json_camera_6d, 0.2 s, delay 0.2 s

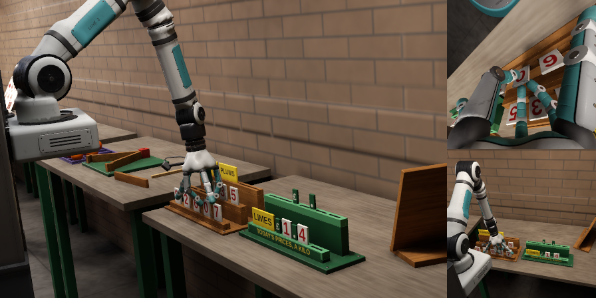R -52 149 1841, 18 98 9, 85 -20 48, 19, tips 0 -18 147, 111 -36 131, 10 14 147, -10 14 147, -113 -37 129. Base. Camera 585, -9 -98 -20
{"arm": {"position": [-0.052, 0.149, 1.841], "rotation": [-0.490, 0.006, 0.872, 0.853, -0.201, 0.481], "gripper": 0.019, "thumb": [0.000, -0.018, 0.147], "index": [0.111, -0.036, 0.131], "middle": [0.010, 0.014, 0.147], "ring": [-0.010, 0.014, 0.147], "little": [-0.113, -0.037, 0.129]}, "base": [0.000, 0.000, 0.000]}

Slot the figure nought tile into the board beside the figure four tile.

{"arm": {"position": [-0.051, 0.152, 1.842], "rotation": [-0.491, 0.004, 0.871, 0.853, -0.203, 0.481], "gripper": 0.020, "thumb": [0.000, -0.018, 0.147], "index": [0.114, -0.037, 0.128], "middle": [0.010, 0.014, 0.147], "ring": [-0.010, 0.015, 0.147], "little": [-0.113, -0.036, 0.130]}, "base": [0.000, 0.000, 0.000]}
